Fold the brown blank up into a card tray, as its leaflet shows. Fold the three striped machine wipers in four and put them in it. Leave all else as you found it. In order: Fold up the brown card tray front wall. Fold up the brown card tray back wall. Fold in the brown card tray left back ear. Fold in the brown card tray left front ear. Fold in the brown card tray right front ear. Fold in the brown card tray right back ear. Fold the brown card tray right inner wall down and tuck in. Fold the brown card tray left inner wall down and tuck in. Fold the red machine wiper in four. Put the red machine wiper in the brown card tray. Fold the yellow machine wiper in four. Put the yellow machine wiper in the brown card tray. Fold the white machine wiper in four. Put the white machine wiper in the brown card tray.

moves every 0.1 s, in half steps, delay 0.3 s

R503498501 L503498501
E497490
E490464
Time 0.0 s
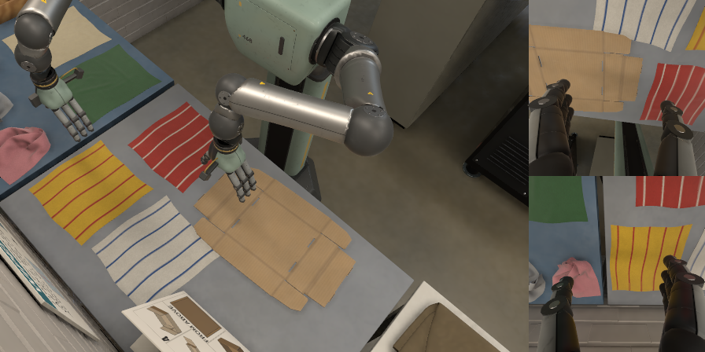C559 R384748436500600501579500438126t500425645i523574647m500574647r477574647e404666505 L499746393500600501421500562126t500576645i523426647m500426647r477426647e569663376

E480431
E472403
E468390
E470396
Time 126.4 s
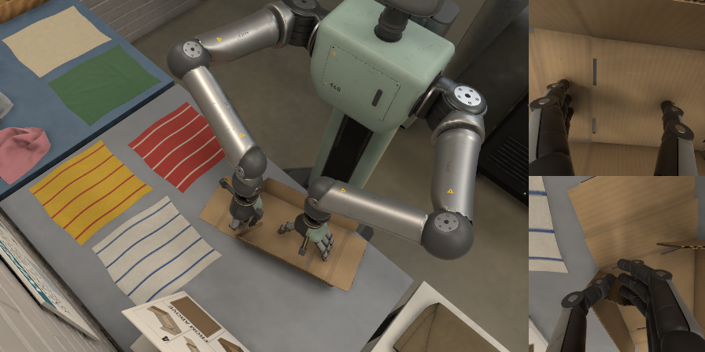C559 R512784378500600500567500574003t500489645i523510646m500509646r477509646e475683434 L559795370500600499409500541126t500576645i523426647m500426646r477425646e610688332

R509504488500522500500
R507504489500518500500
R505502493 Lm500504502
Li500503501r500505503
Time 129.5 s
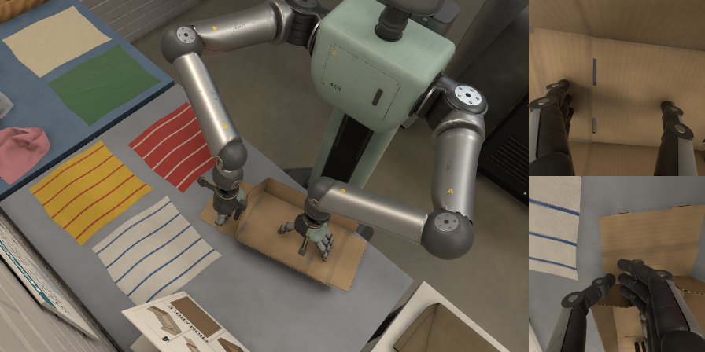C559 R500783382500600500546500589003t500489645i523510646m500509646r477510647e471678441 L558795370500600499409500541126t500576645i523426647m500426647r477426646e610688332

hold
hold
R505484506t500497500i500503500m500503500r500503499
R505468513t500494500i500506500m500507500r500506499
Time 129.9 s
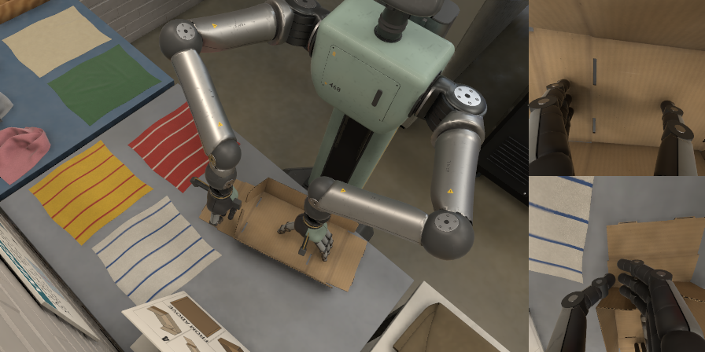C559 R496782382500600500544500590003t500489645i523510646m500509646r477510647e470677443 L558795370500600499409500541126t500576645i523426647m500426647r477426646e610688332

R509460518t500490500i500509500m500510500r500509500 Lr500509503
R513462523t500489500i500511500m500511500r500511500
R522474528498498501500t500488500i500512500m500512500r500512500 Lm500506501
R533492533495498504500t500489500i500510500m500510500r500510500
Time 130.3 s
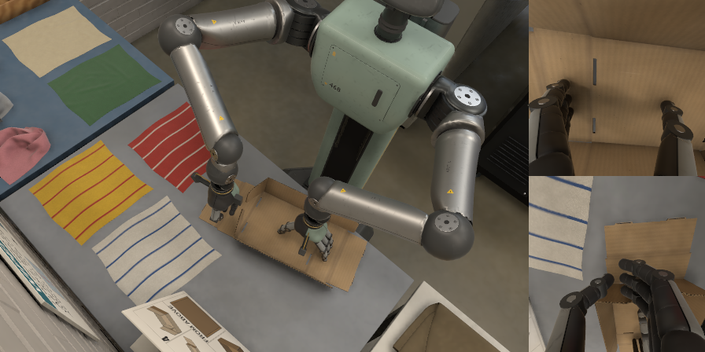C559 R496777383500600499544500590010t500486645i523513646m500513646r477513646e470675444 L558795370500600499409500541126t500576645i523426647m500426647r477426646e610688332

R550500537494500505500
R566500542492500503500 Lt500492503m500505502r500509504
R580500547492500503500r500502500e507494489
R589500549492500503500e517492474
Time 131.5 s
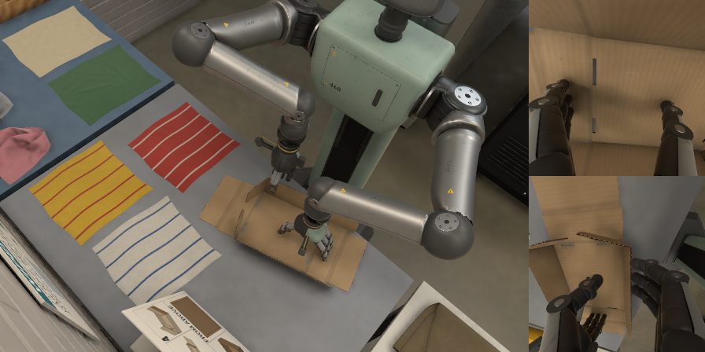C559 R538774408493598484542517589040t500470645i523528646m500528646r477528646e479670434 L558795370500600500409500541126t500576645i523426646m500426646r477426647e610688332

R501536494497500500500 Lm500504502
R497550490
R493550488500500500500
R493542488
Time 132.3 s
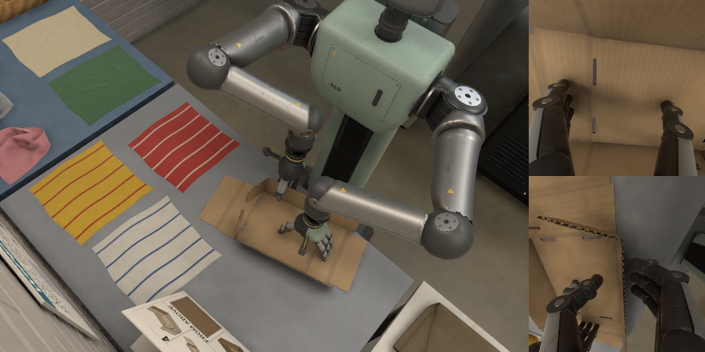C559 R542787407491598481542521588040t500470645i523528646m500528646r477528646e487676423 L558795370500600499409500541126t500576645i523426647m500426647r477426647e610688333

R500500500t500502500i500499500m500499500r500499500 Lt500492503
Rt500505500i500496500m500495500r500495500 Lt500492504m500504501
Lr500510503
Rt500505500i500496500m500495500r500495500 Lt500491504
Rt500505500i500496500m500495500r500495500 Lm500503501
Rt500505500i500496500m500496500r500495500
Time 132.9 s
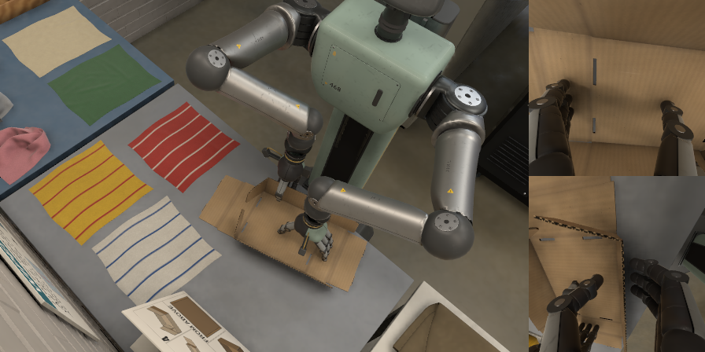C559 R541787407491598481542521588038t500472645i523527646m500527646r477527646e487677423 L558795370500600499409500541126t500576645i523426646m500426647r477426647e610688333

Rt500505500i500496500m500495500r500495500
Rt500505500i500496500m500495500r500495500 Lt500492503
Rt500505500i500496500r500495500
Rt500505500i500496500m500495500r500495500 Li500502502m500503502
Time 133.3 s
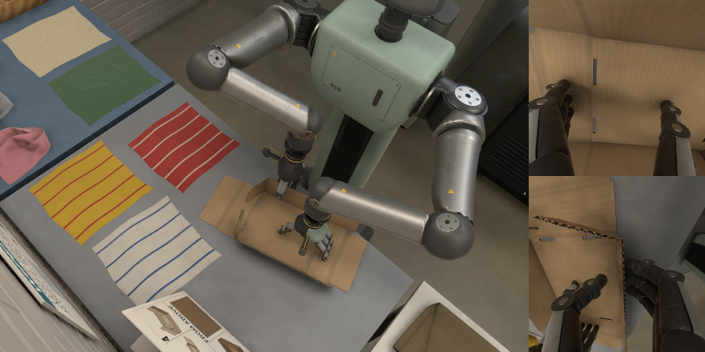C559 R542787407491598481542521588026t500477645i523522646m500521646r477521646e487677423 L559795370500600499409500541126t500576645i523426646m500426646r477426646e611688332

Rt500505500i500496500m500495500r500495500 Lr500510504
Rt500505500i500496500r500495500
Rt500505500i500496500m500501500r500501500 Lt500492502
Rt500505500i500496500m500501500r500502500 Li500503501
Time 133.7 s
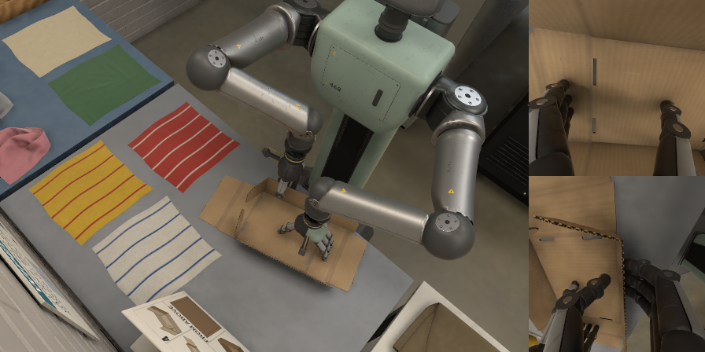C559 R542787407491598481542521588016t500483645i523517646m500516646r477515646e487677423 L559795370500600499409500541126t500575645i523426646m500426646r477426646e611688332

Rt500505500i500496500r500502500
Rt500505500i500501500
Rt500505500i500501500 Lm500504501
Rt500505498i500497499m500497499r500496499 Lt500492503
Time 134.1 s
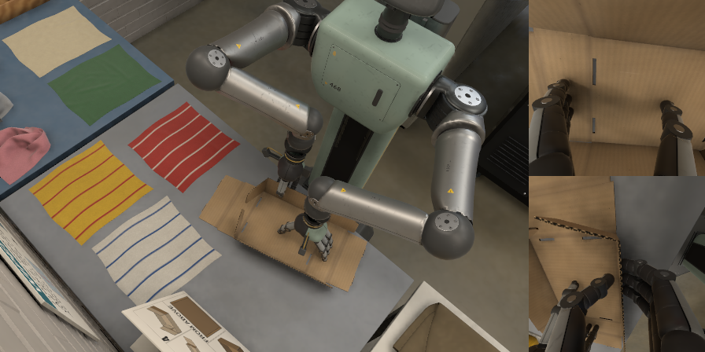C559 R542787407491598481542521588009t500488645i523513646m500514647r477514647e487677423 L558795370500600499409500541126t500575645i523426647m500426647r477426647e610688333

Rt500513493i500490497m500491497r500491497 Lr500511504
Rt500521487i500485495m500486495r500486495 Li500503500
Rt500521487i500485494m500487495r500487495
hold
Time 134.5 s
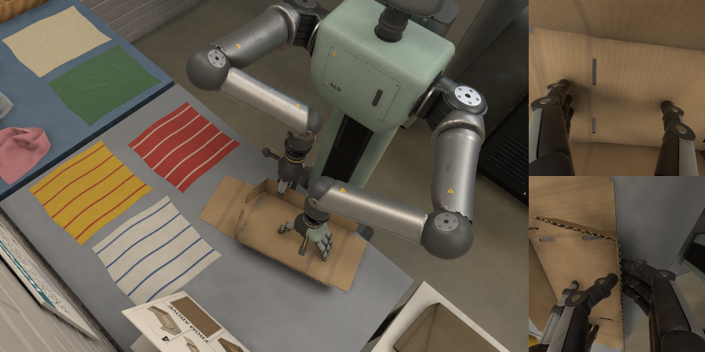C559 R541787407491598481542521588004t500493645i523514647m500514647r477514647e487677423 L558795370500600499409500541126t500576644i523426647m500426647r477426647e610688333

hold
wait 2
R502496499 Lt500492504
hold
Li500502502r500511503
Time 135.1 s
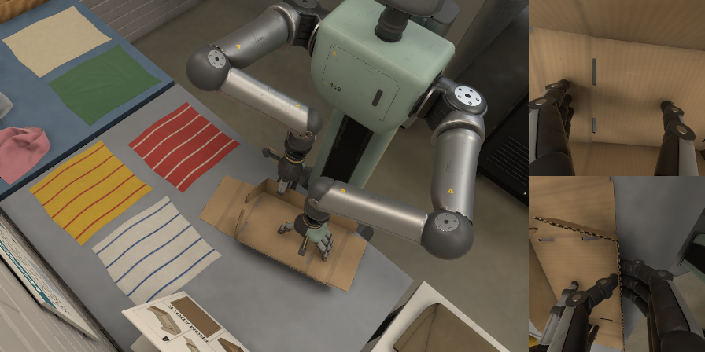C559 R542787407491598481542521588000t500496643i523511646m500511646r477510646e487677423 L558795370500600500409500541126t500576644i523426646m500426647r477426647e610688333

Lm500503501
hold
L500500500500500500500
L503500500
L504502502m500501501
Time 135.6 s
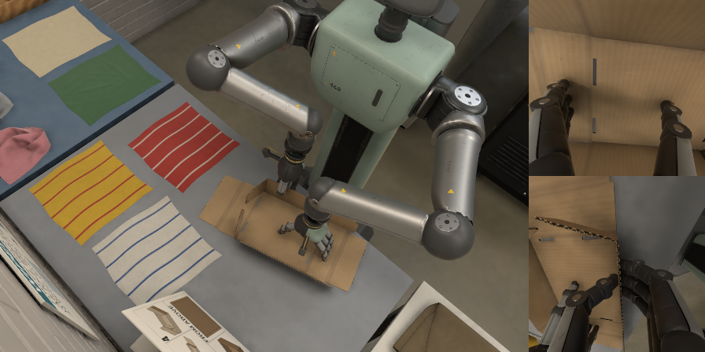C559 R541787407491598481542521588000t500496643i523511646m500511646r477510646e487677423 L558795370500600499409500541126t500576645i523426647m500426647r477426646e611688332

L507492505i500499500m500498500r500503502
L505480503t500496501i500498499m500498499r500502501
L502474503t500499500r500498500
L501476502t500505498r500493498
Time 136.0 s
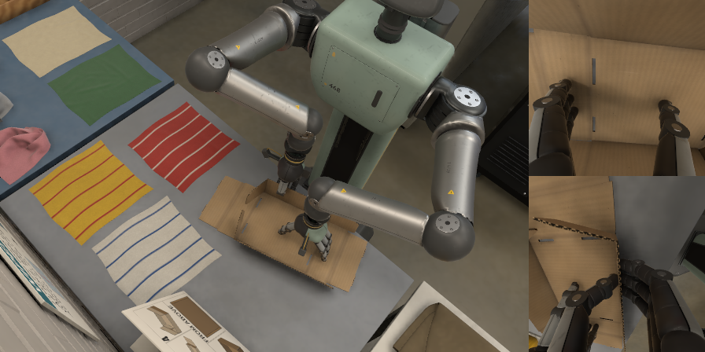C559 R542787406491598481542521588000t500496643i523511646m500511646r477511646e487677423 L559794370500600500409500541126t500572647i523428648m500428648r477433649e611687332

L501484502t500506497r500492497
Lm500499500
Lt500503499
Lt500502499
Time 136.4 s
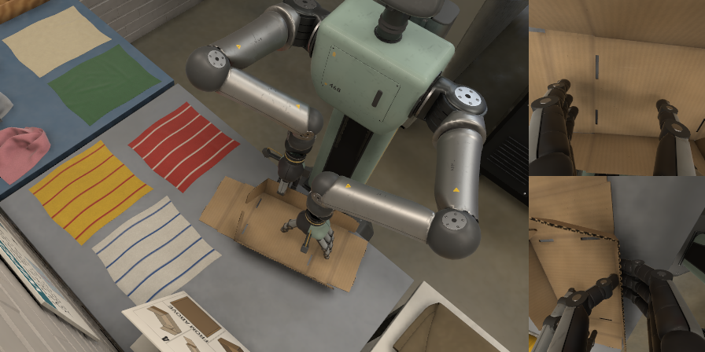C559 R542786406491598481542521588000t500496643i523510646m500511646r477511646e487677423 L559789370500600500409500541126t500571647i523426647m500427647r477430649e612684332

L500496503t500499500i500502500m500502500r500501500
L498480504t500495500i500505500m500505500r500505500
L498464504m500505500
L498454504t500496500i500504500m500504500r500504500
L498452501t500497500i500504500m500504500r500504500
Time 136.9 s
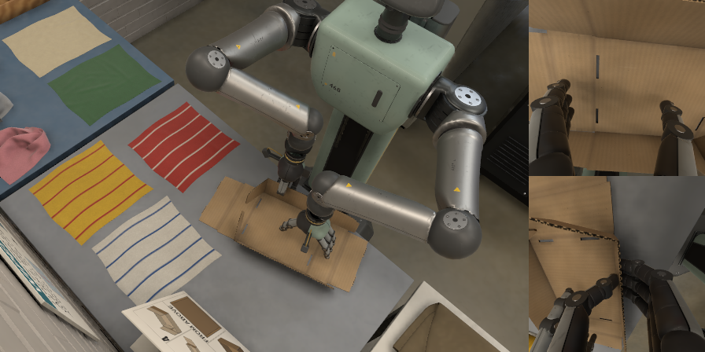C559 R542787406491598481542521588000t500496643i523510646m500511646r477511646e487677423 L559789370500600500409500541126t500575645i523427647m500426647r477427647e612684332

L498460501t500497500m500504500r500504500e504466505
L500474500500498500500i500503500m500504500r500504500e502466506
L502486493500494500500t500497499i500503499m500504499r500504499e504476505
L508494484500490500500t500497499i500503499m500504499r500504499e511486501
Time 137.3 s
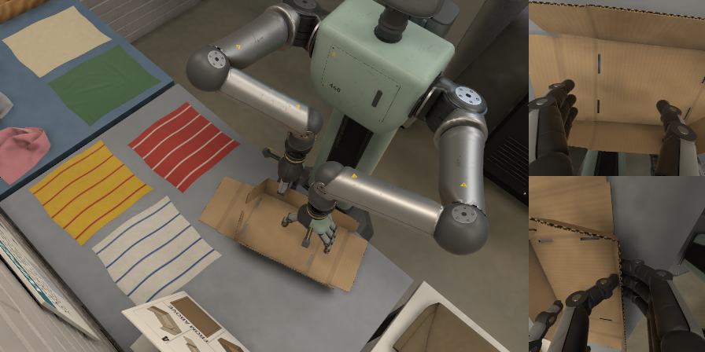C559 R542787406491598481542521588000t500496643i523510646m500511646r477511646e487677423 L558780370500600500409500541119t500569645i523433647m500433647r477433647e614678333

L513498472500490500500t500497500i500503500m500504500r500504500e525492496
L519500460500490500500t500497500i500505500m500506500r500505500
L522498447500488500500t500496500i500505500m500506500r500506500
L526498439500486500500t500496500m500505500
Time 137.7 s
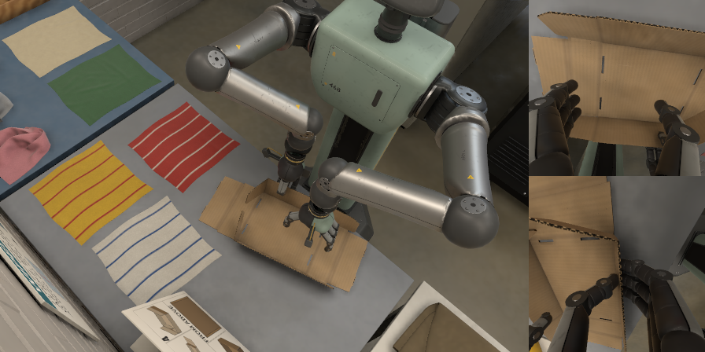C559 R542787406491598481542521588000t500496643i523510646m500511646r477511646e487677422 L559776368500600499407500537110t500566645i523437647m500438646r477438646e615672334

Rt500519489i500486494r500488495 L527500433500488500500t500496500i500505500m500506500r500505500
L525500432500488500500t500497500i500505500m500506500r500506500
L523498432500488500500t500496500i500505500m500506500r500506500
L518498432500488500500t500496500i500505500m500506500r500506500
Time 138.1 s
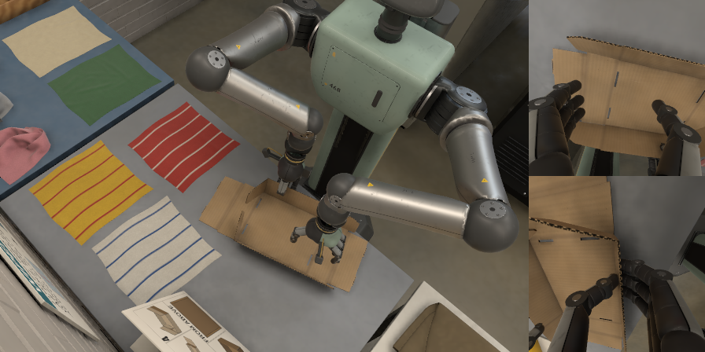C559 R542787406491598481542521588000t500496643i523510646m500511646r477511646e487677423 L564776357500600500404500529100t500562645i523442647m500444646r477444646e625673332

L512498437500488500500t500496500i500505500m500506500r500506500
L505498445500490500500t500495500i500505500m500506500r500506500
L499498453499488498500t500495500i500505500m500506500r500506500e497498500
L492500461499488498500t500495500i500505500m500505500r500505500e487498500
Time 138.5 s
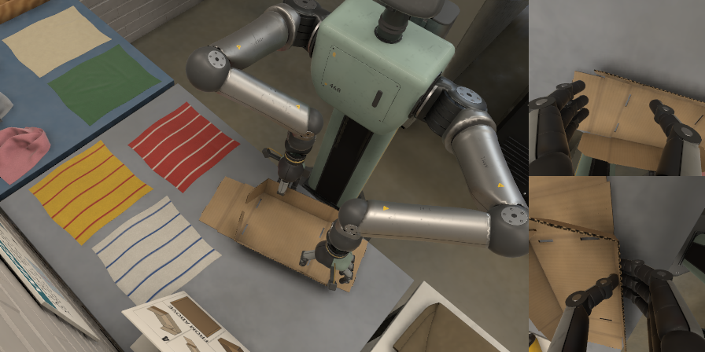C559 R542787406491598481542521588000t500496643i523510646m500511646r477510646e487677423 L568776342500600500402500520090t500558645i523448647m500451646r477451646e635674331

L484504464498488501500t500495500i500505500m500505500r500505500e484504500
L483510465498486501500t500494500i500505500m500505500r500505500e482508499
L484512470500486500500t500494500i500505500m500505500r500505500
L483512475500488500500t500494500i500505500m500505500r500505500
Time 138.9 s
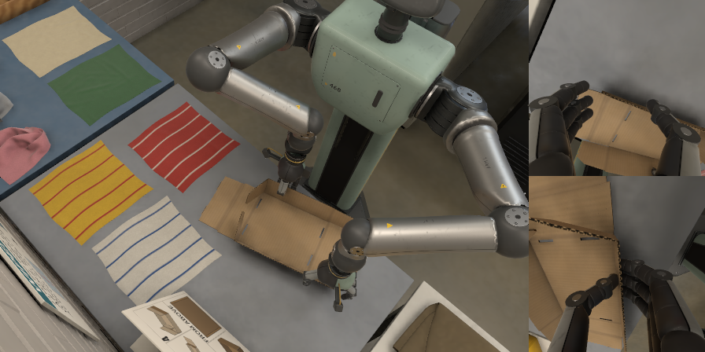C559 R542787406491598481542521588000t500496643i523510646m500511646r477510646e487677422 L568776331500600501401500512078t500553645i523453647m500458646r477457646e636674330

L489506486t500495500i500505500m500505500r500505500
Lt500496500i500505500m500505500r500505500
Lt500496500i500505500m500505500r500505500
Lt500495500i500505500m500505500r500505500
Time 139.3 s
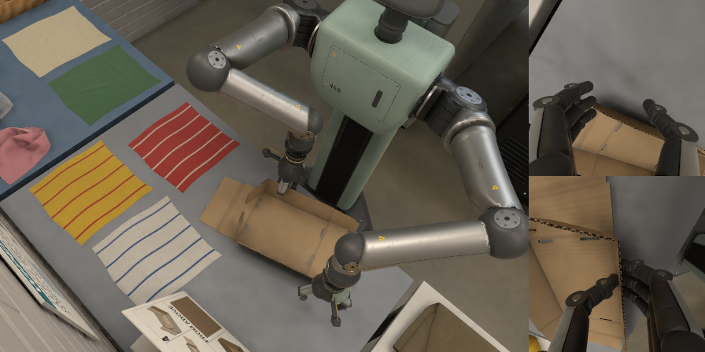C559 R542787406491598481542521588000t500496643i523510646m500511646r477510646e487677423 L565779323500600501400500502067t500548645i523459647m500463646r477463646e632676330

Lt500495500i500505500m500505500r500505500
Lt500495500i500505500m500505500r500505500
Lt500495500i500505500m500505500r500505500
Lt500495500i500505500m500505500r500505500
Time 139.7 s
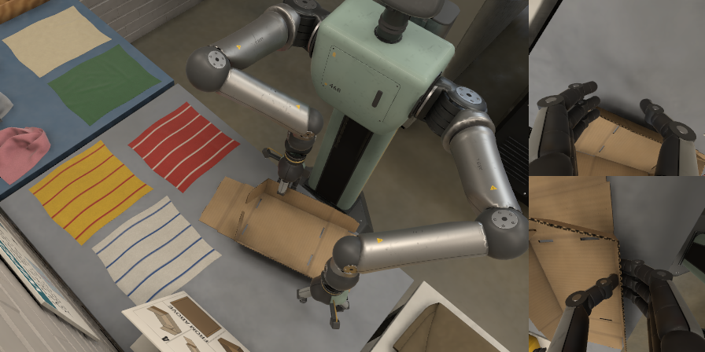C559 R542787406491598481542521588000t500496643i523510646m500511646r477510646e487677422 L564779323500600500400500501059t500544645i523464647m500468646r477467646e631676330

Lt500495500i500505500m500505500r500505500
Lt500495500i500505500m500505500r500504500
Lt500495500i500505500m500505500r500504500
Lt500495500i500505500m500504500r500504500
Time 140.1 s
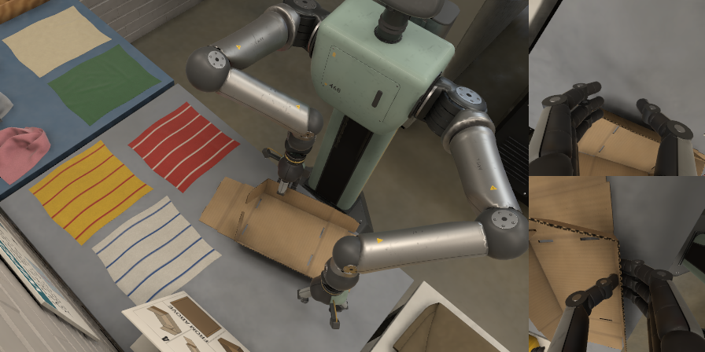C559 R542787406491598481542521588000t500496643i523510646m500511646r477510646e487677423 L564779323500600500400500501046t500538645i523470647m500474646r477474646e631676330

Lt500494500i500505500m500504500r500504500
Lt500494500i500505500m500504500r500504500
Lt500494500i500505500m500504500r500504500
Lt500494499i500505500m500504500r500504500
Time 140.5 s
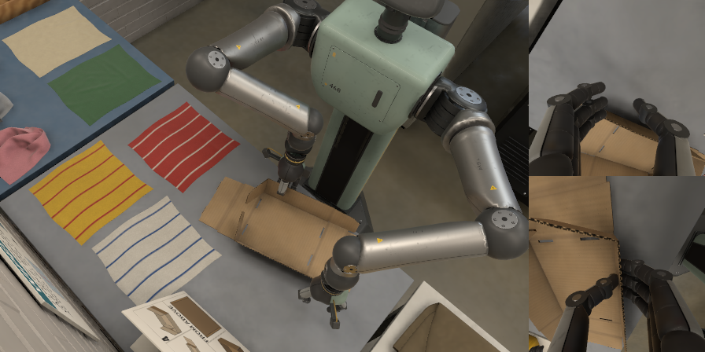C559 R542787406491598481542521588000t500496643i523510646m500511646r477510646e487677423 L564779323500600500400500501036t500533645i523475647m500480646r477478646e631676330

Lt500494500i500505500m500504500r500504500
Lt500494500i500505500m500504500r500504500
Lt500495500i500505500m500505500r500504500
Lt500495500i500505500r500504500
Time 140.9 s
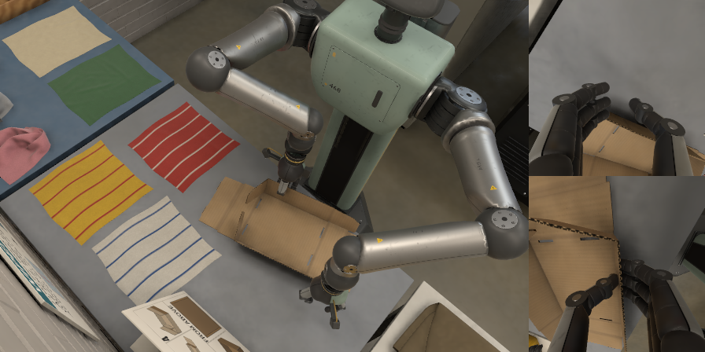C559 R542787406491598481542521588000t500496643i523510646m500511646r477510646e487677423 L564779323500600500400500501025t500527645i523481647m500484646r477483646e631676330

Lt500494500i500505500m500503500r500504500
hold
Lt500495500
Rt500518489i500485493 Lt500495500
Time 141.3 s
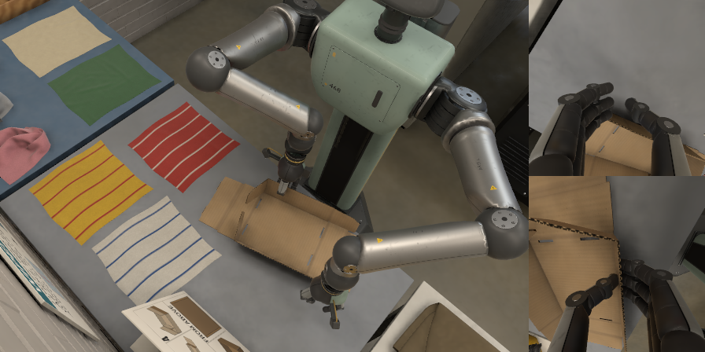C559 R542787406491598481542521588000t500496643i523510646m500511646r477510646e487677423 L564779323500600500400500501015t500521645i523487647m500489646r477487646e631676330

Lt500497500
R500500503 Lt500494498i500504499m500503499r500503499
R500502503 Lt500497500i500501500m500500501r500501500
R500504503 Lt500495498i500502499m500502499r500502499
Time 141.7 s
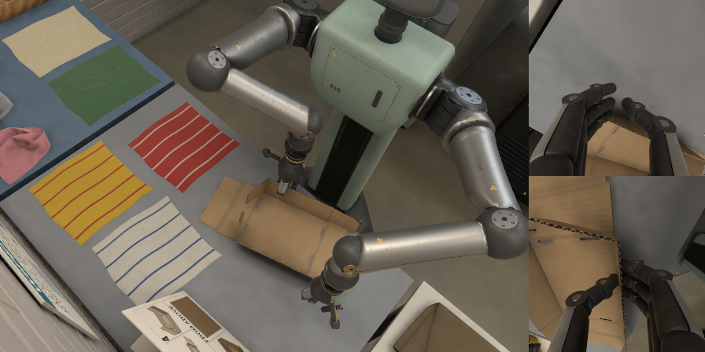C559 R542787406491598481542521588000t500496643i523510646m500510646r477510646e487677423 L564779323500600500400500501007t500515645i523490647m500490646r477490646e631676330

R500504503 Lt500499501i500498501m500499501r500499501
R500504503 Lm500499500
L500498503t500501501
Li500499500
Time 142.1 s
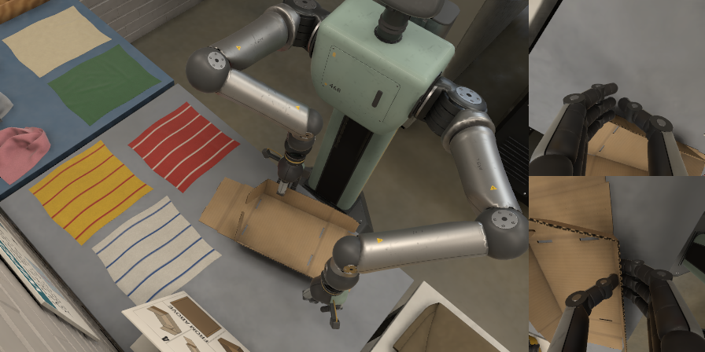C559 R542787406491598481542521588000t500496643i523510646m500510646r477510646e487677422 L564779323500600500400500501001t500510644i523492646m500492646r477492646e631676330

hold
R500504500
hold
Rt500517490m500488495
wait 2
L501512502
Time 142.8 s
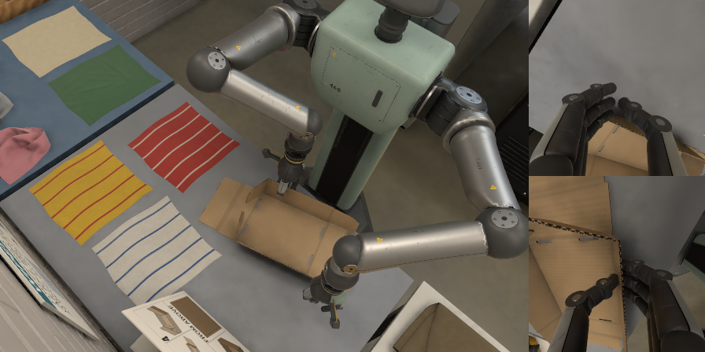C559 R542788406491598481542521588000t500496643i523510646m500510646r477510646e487678422 L564779323500600500400500501003t500511645i523490647m500490647r477490647e631676330

L503526500
L504532499
L502530499
L503526500497498500500
L503524500
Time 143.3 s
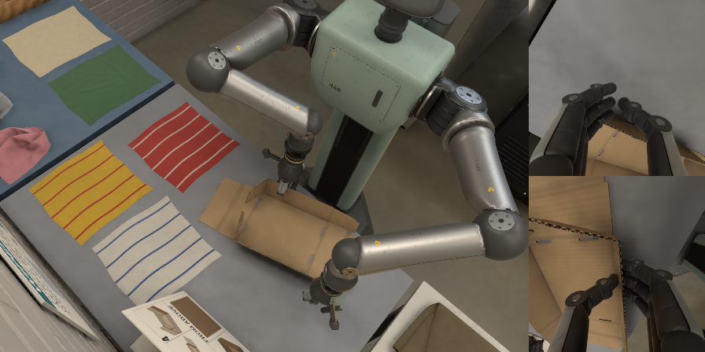C559 R542788406491598481542521589000t500496643i523510646m500510646r477510646e487678422 L565783323500600500400500501003t500511645i523490647m500490647r477490647e631678330

L504518502
L504514502500498500500
L505506506500494500500
L507498509500488500500
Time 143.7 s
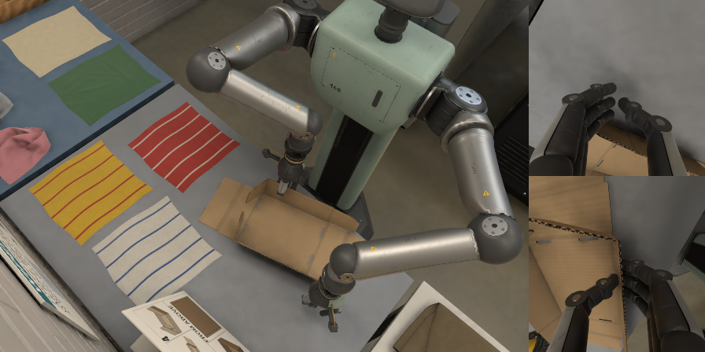C559 R542788406491598481542521588000t500496643i523510646m500510646r477510646e487678422 L565789322500600499400500500003t500511645i523490647m500490647r477490647e630681329

L515490519500484500500
L519486528500482500500
L522484531500478500500
L522486531500474500500
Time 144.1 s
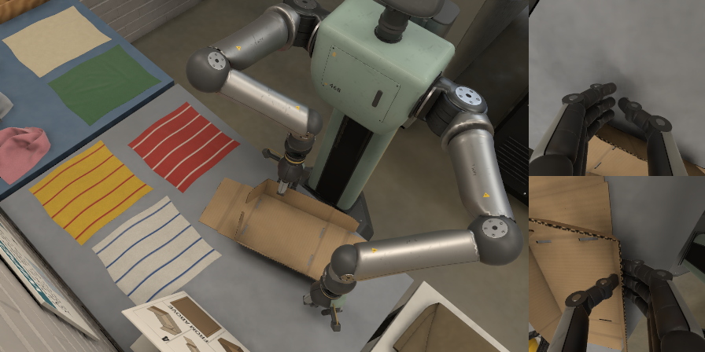C559 R542788406491598481542521589000t500496643i523510646m500510646r477510646e487678422 L567790323500600500400500494003t500511645i523490647m500490647r477490647e631682329

L519488531500470500500
L516490530500466500500
Rt500517491r500487494 L515490532500464500500
L511490534500464500500e506496501
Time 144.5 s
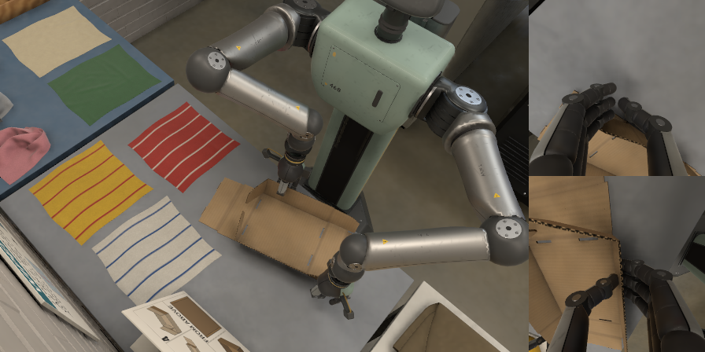C559 R542788406491598481542521589000t500496643i523510646m500510646r477510646e487678422 L571788330500600500403500477003t500511645i523490647m500490647r477491647e636682329

L504490535500464500500
L500490536500464500500r500499499
L497490535500464500500
L493490533500462500500
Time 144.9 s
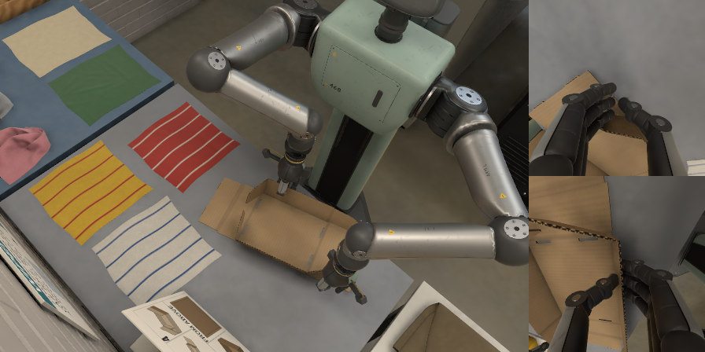C559 R542788406491598481542521589000t500496643i523510646m500510646r477510646e487678422 L574786336500600499412500452003t500511645i523490647m500490647r477491647e640682329

L489492531500462500500
L486492531500464500500
L484494528500464500500r500500501
L483496526500464500500
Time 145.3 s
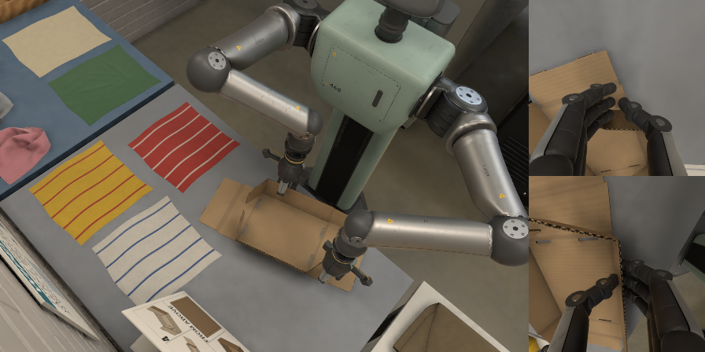C559 R542788406491598481542521589000t500496643i523510646m500510646r477510646e487678422 L573784343500600499429499429003t500511645i523490647m500490647r477490646e639682329

L482498522500466500500
L481498518500466500500r500501500e477498500
L481498515500468500500e476496501
L481500515500468500500e474490503
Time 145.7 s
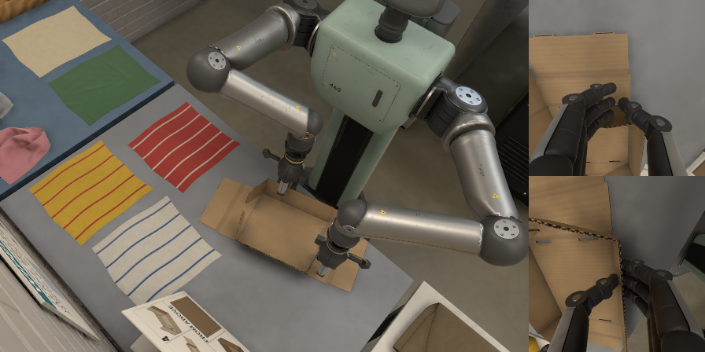C559 R542788406491598481542521589000t500496643i523510646m500510646r477510646e487678422 L570783349500600499450500413003t500511645i523490647m500490647r477490647e634683329

R500502503 L481502515500470500500e472486504
L481502512500470500500e471490505
L482502509500472500500
R500504500 L481504508498474501500
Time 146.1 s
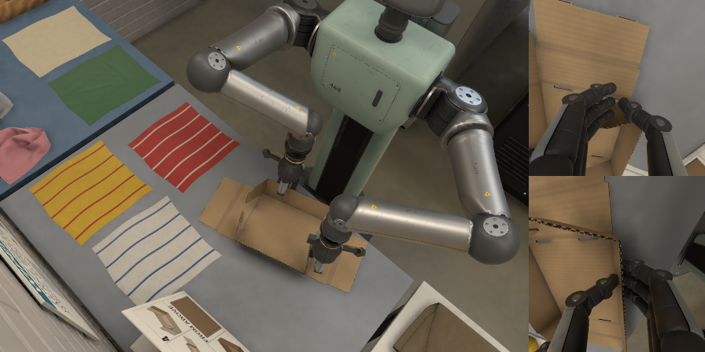C559 R542788406491598481542521588000t500495643i523510646m500510646r477510645e487678422 L566783352500600500473500404003t500511645i523490647m500490647r477490647e629682329

L482504506498474501500
L484504505500476500500
L487504503500478500500
L488504501500480500500
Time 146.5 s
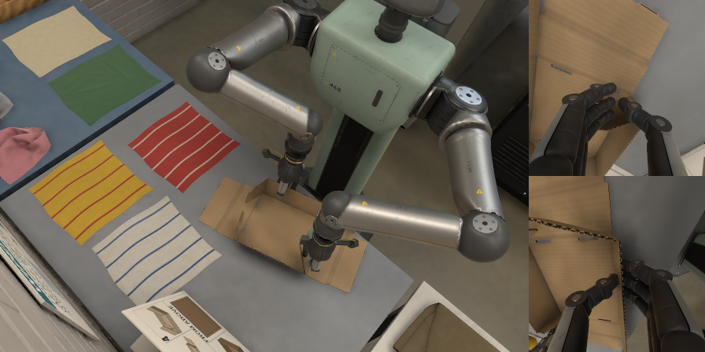C559 R542788406491598481542521588000t500495643i523510646m500510645r477510645e487678422 L562784353500600499493499400003t500511645i523490647m500490647r477491647e624681330

L493502501500488500500
hold
hold
Rt500516491i500484492
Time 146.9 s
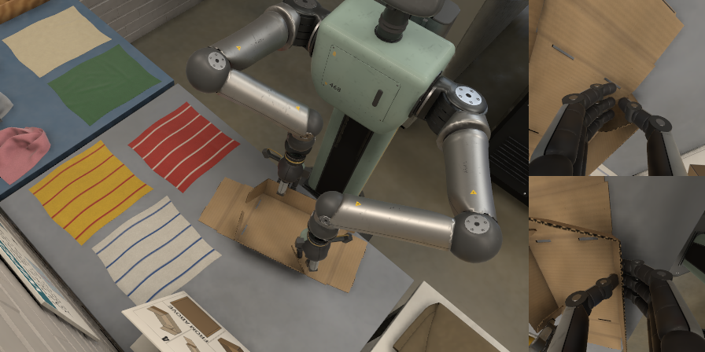C559 R542788406491598481542521588000t500495643i523510646m500510646r477510645e487678422 L559785353500600500509500400003t500511645i523490647m500490647r477491647e621683330

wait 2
L510496503500504500500
L521492504501510502500
L530490502501514502500
L536490497500514500500
